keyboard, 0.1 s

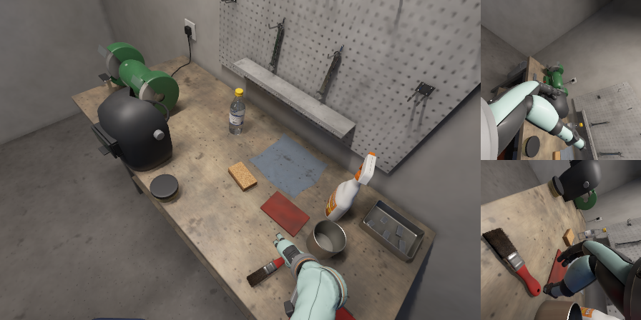R 180 659 192, 27 94 21, -53 -3 85, 46, tips 13 10 105, 18 69 106, 3 69 105. L -468 344 300, 84 -15 53, 42 -43 -80, 81, tips 13 10 103, 18 -89 104, 3 -89 105. Camera 765, 6 79 61, 100 -8 0

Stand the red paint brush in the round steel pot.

R> d1 f10 w2 k1 j1 x1 index 0 -2 0
